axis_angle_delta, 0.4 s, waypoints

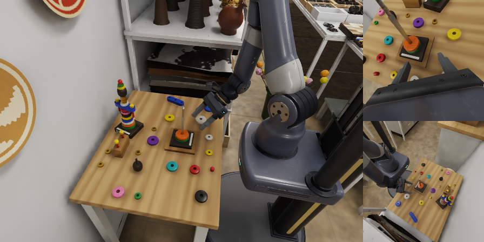R 351 -82 70, 61 36 -70, 51 -86 0, 73. Base. Camera 310 577 677, 12 -72 -68, -98 -19 2

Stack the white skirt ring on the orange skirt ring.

position: -2.5 -9.0 -1.6; rotation: -0.18 0.97 0.16 0.3; gripper: 7.5
base: 0.0 0.0 0.0
